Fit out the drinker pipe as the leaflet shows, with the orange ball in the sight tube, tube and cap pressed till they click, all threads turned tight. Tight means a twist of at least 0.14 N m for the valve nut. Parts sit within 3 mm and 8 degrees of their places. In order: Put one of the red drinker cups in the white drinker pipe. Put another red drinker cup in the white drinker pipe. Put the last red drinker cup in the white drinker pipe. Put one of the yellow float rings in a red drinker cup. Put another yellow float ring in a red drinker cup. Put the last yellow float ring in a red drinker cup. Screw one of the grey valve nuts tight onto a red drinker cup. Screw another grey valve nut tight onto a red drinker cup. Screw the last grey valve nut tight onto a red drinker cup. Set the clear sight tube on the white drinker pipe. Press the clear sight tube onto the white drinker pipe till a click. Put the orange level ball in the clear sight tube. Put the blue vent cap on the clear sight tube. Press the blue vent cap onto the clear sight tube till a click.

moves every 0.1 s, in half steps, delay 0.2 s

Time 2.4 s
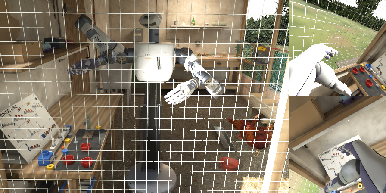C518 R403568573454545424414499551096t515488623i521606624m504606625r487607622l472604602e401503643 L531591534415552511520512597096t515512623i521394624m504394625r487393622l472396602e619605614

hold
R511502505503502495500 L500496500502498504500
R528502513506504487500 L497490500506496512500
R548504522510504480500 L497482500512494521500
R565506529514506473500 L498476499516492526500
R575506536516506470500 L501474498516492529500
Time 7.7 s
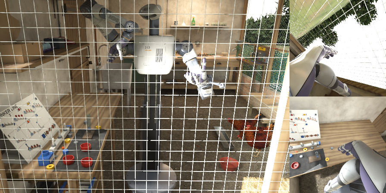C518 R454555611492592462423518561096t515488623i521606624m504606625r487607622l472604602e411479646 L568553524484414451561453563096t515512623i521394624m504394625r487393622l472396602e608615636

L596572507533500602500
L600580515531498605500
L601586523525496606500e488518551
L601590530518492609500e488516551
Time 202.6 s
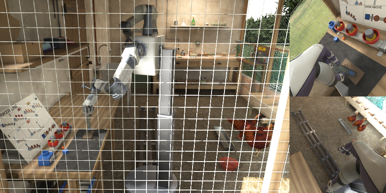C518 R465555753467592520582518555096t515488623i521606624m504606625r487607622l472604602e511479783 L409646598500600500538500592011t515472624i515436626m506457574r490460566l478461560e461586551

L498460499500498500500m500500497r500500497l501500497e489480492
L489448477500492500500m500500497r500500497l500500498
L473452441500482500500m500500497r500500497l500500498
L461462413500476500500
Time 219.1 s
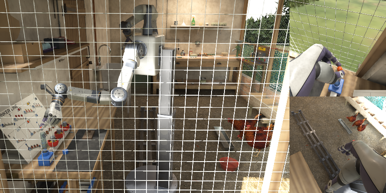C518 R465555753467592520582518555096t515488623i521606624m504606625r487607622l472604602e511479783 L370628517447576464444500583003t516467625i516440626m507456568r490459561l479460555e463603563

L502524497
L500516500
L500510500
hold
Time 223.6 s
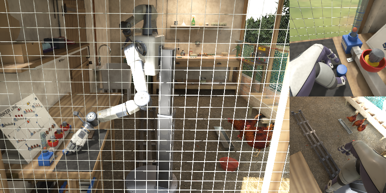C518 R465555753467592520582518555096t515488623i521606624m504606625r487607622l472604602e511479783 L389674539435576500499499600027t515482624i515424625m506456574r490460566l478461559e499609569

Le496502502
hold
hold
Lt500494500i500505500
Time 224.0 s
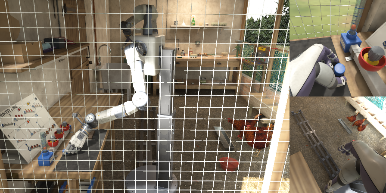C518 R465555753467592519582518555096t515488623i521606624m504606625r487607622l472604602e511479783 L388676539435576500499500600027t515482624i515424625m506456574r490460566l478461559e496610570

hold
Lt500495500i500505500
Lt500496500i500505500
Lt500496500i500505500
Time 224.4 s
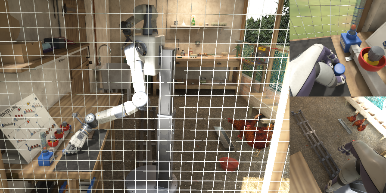C518 R465555753467592520582518555096t515488623i521606624m504606625r487607622l472604602e511479783 L388676539435576500499500600020t515477624i515428625m506456574r490460566l478461559e496610570

Lt500496500i500505500
Lt500499500i500502500
Lt500495498i501506498m500500499r500500498l501500499
Lt500490497i501511497m500500497r500500497l501500497
Lt500489497i501511497
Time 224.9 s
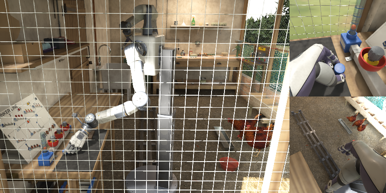C518 R465555753467592520582518555096t515488623i521606624m504606625r487607622l472604602e511479783 L388676539435576500499500600016t515475625i515431626m506456574r490460566l478461559e496610570

L499496502t501489498m500500497r500500497l501500497
L500472500m500500497r500500497
L500444500m500500497l500500498e512478477
L496418495m500500497r499500497l500500498e512466462
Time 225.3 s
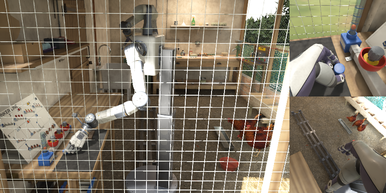C518 R465555753467592520582518555096t515488623i521606624m504606625r487607622l472604602e511479783 L388675539435576500499500600015t515474624i515433625m507456571r491460563l479461556e496610570

L493400490e509458457
L486392482m500500497r500499497l500499498e501454454
L480394473e490452456
L471402462m500500497r500499498l500499498e480454456
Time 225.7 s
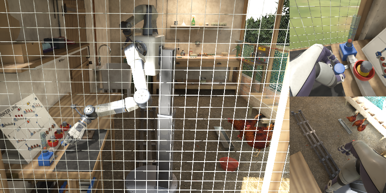C518 R465555753467592520582518555096t515488623i521606624m504606625r487607622l472604602e511479783 L387659538435576499499500600015t515474624i515433625m507456567r490460559l479460554e499604563

L463406452e470454459
L456418444e461456462
L450430435m500499499r500499499l500499499e453458466
L452462436e450470477
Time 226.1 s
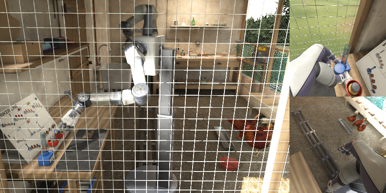C518 R465555753467592520582518555096t515488623i521606624m504606625r487607622l472604602e511479783 L382637530435576500499499600015t515474624i515433625m507456564r490459557l479459552e495594554

L457488443e454480485
L476504465r499498499
hold
hold
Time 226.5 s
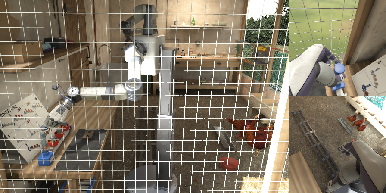C518 R465555753467592520582518555096t515488623i521606624m504606625r487607622l472604602e511479783 L372628517436576500499499600015t515474624i515433625m507455563r490458556l478458551e485587548

L502498501
L500500500
L499510502498498499500
L497518500
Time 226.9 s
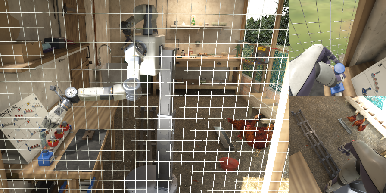C518 R465555753467592519582518555096t515488623i521606624m504606625r487607622l472604602e511479783 L371628516435576500499499600015t515474624i515433625m507455563r490457556l478458551e484586548

L499520502
L500518500
L502516501
L500514500
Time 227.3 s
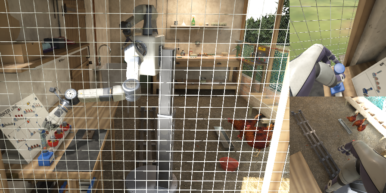C518 R465555753467592520582518555096t515488623i521606624m504606625r487607622l472604602e511479783 L370631516436577498498500600015t515474624i515433625m507455563r490457556l478458551e483588549

hold
L500504500
hold
hold
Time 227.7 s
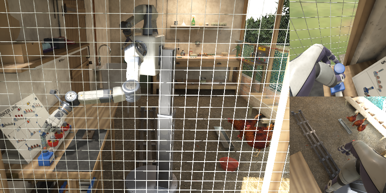C518 R465555753467592520582518555096t515488623i521606624m504606625r487607622l472604602e511479783 L370634516436577499498500600015t515474624i515433625m507455563r490457556l478458551e483589550

Lt500492498i501508498
Lt500497500i500503500
Lt500501500i500499500
Lt500503500i500497500
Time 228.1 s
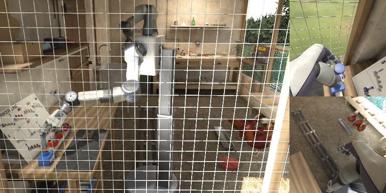C518 R465555753467592520582518555096t515488623i521606624m504606625r487607622l472604602e511479783 L370634516436577499498500600015t515474624i515433625m507455563r490457556l478458551e483589550

Lt500505500i500495500
hold
Lm500501504r500501502l500501501
Lm500502507r500502506l501502505
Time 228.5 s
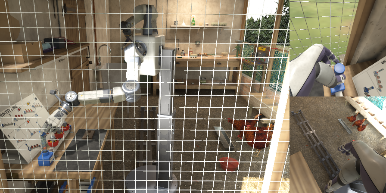C518 R465555753467592520582518555096t515488623i521606624m504606625r487607622l472604602e511479783 L370634516436577499498500600020t515478624i515429625m507455563r490457556l478458551e483589550

L500498500t500501500m500502507r500501504l500501504
L500486500499498494500m500500506r500503504l501502504
L500474500501496488500m499499504r500502504l501502503e483474486
L494476501501492478500i500499500l501501503e465464480
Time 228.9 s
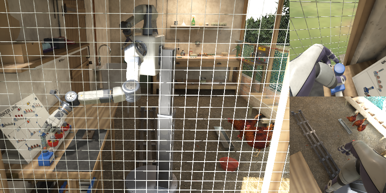C518 R465555753467592520582518555096t515488623i521606624m504606625r487607622l472604602e511479783 L370634516436577499498500600023t515480624i514427625m507457569r490459560l478460554e483589550

L494486501502488470500m500500502e447460482
L494492501503486465500r500500502l500500501
L492492501503486465500m500500501l500500501
L493492500506488465500r500499501l500500501
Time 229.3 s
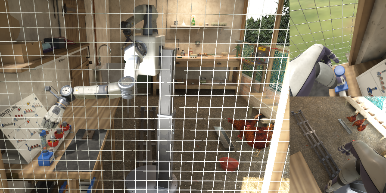C518 R466555753467592520582518555096t515488623i521606624m504606625r487607622l472604602e511479783 L370630516448585496492500600024t515480624i515425625m506456573r490461564l479461558e476583546

L494492501506488465500r500499501
L496494499506488465500
L494494498507486466500
L494498498509486467500
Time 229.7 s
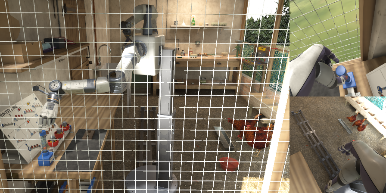C518 R465555753467592520582518555096t515488623i521606624m504606625r487607622l472604602e511479783 L370629516472596495483500598024t515480624i515425625m506457574r490460566l478461559e462574545

L493502500508488469500
L494502501504494481500
L496498502502498494500
hold
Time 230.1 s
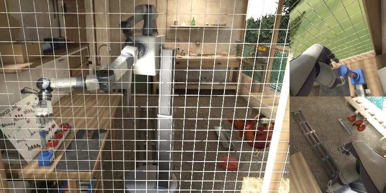C518 R465555753467592520582518555096t515488623i521606624m504606625r487607622l472604602e511479783 L370629516497600499473500596024t515481624i515425625m506457574r490460566l478461559e447574551

hold
Lt500495500i500505500
hold
Lt500495500i500506500
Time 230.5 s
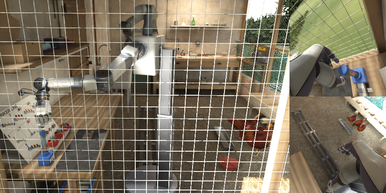C518 R465555753467592520582518555096t515488623i521606624m504606625r487607622l472604602e511479783 L370629516500600500472500596024t515481624i515425625m506457574r490460566l478461559e445575552

Lt500496500i500506500
Lt500496500i500506500
Lt500496500i500506500
Lt500496500i501506500
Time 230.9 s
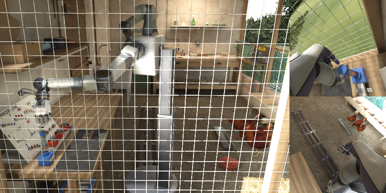C518 R465555753467592519582518555096t515488623i521606624m504606625r487607622l472604602e511479783 L369629516500600500472500596015t515475624i515432626m506457574r490460566l478461559e445575552

Lt500496500i501506500
Lt500496500i501506500
Lt500495500i501506500
Lt500495500i501506500
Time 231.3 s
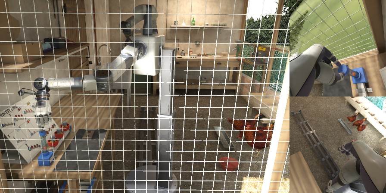C518 R465555753467592519582518555096t515488623i521606624m504606625r487607622l472604602e511479783 L370629516500600500472500596007t515470624i516439626m506456574r490460566l478461559e445575552

Lt500495500i501506500
Lt500495500i500505499
Lt500495500
L500502500t500495500
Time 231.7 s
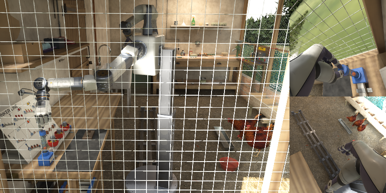C518 R465555753467592519582518555096t515488623i521606624m504606625r487607622l472604602e511479783 L370629516500600500472500596000t515464625i517446626m506456574r490460566l478461559e445575552

L500508500t500497499i501503499
L500514500t500495498i501506498m500500497r500500498l501499498
L500520500500502500500r500500497
L502526501t501491497i502509497m500500497r500500497l500499498
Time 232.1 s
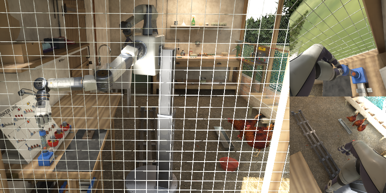C518 R465555753467592519582518555096t515488623i521606624m504606625r487607622l472604602e511479783 L370629516500600500472500596000t515460625i517448626m506456574r490460566l478461559e445575552

L503536500t502480492i503519492m500500497r500500497l500500498
L500544500t503472487i505528486m500500497r500500497l500500498
L498554499m500500497r500500497l501499498
L500562497t503474489i504525487m500500497r500500497l501499498
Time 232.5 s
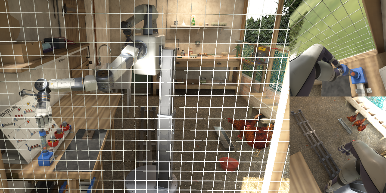C518 R466556754466592519582518555096t515488623i521606624m504606625r487607622l472604602e511479783 L370630516498600499473501596000t516460624i518450625m506456570r490460562l479460556e445576552

L502564497t502482493i503517492m500500497r500499498l500499498
Lt503479492i504520491
Lt504472487i505527485m500499498r500499498l500499498
Lm500499498
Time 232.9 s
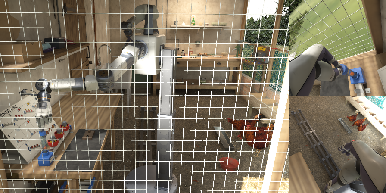C518 R467556755466592519582519555096t515488623i521606624m504606625r487607622l472604602e511479783 L369630516497600498473501596000t514459624i517451625m506456566r490460559l479459554e445577553

L502566497r500499498
L502576497m500500498l500500499
L502588497r500499499
L502590497
L486518485501500498500r499499499
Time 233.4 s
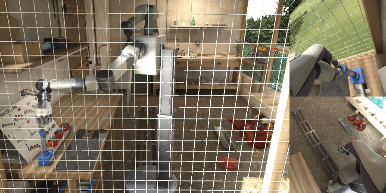C518 R467556755466592519582519555096t515488623i521606624m504606625r487607622l472604602e511479783 L369630516496600498473501596000t515459624i517451625m506455564r490458557l478458552e445577553

hold
L487520484
Li505525486
L509518501t510476489i503516490
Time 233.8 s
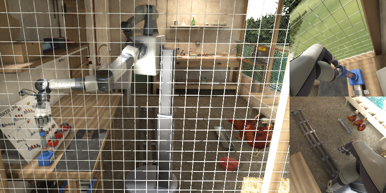C518 R466556753467592519582518555096t515488623i521606624m504606625r487607622l472604602e511479783 L367630515495600498473500596000t511458623i518452625m506455563r490457556l478458551e445576553

Lt508482492i502511494
L507510497501500496500t507489495i501505496m500500501r500500501l500500501
L515502503504500491500t506508503i499488502m500502504r500501502l500500503
L518498506504500491500t505528506i498470504m500503507r500502506l501502506
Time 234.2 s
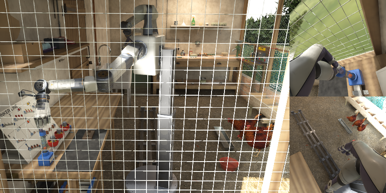C518 R466555754467592519582518555096t515488623i521606624m504606625r487607622l472604602e511479783 L368631515496600498473501596000t509448619i519463620m506455562r489457556l478458551e445577553

L511494505t504533506i498467505m500501506r500502508l501502506
L505492503t504531506i498465506m500500504r500501507
Lt503520502i499483502m500499504l501501503
Lt501506500i499493501m500499505
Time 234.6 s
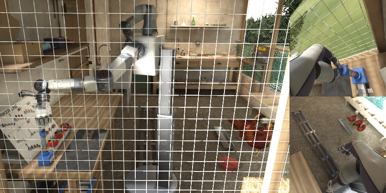C518 R465555753467592520582518555096t515488623i521606624m504606625r487607622l472604602e511479783 L370630515500600500473500596001t511465624i518441623m506458569r490459562l478460557e446576552

R498502499 Lt501501499
Li499500500
L498504499
L497510500t501500499i499501500
